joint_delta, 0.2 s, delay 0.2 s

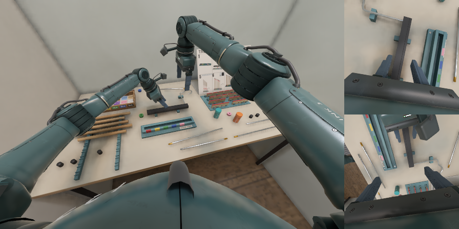R joints 95 -7 -76 27 80 -100 107, 609 -22 1006, 0 0 -100, 95 30 0, 110. L joints 67 19 -60 58 80 -73 -43, 621 72 858, 14 -47 -87, -95 -30 1, 48. Torso joints 358. Base. Head 3 46. Camera 110 4 1288, 70 3 -72, 5 -100 0

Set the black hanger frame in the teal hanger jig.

R500499500499500500500500 L478459496426488540456500 B500500500 E501500
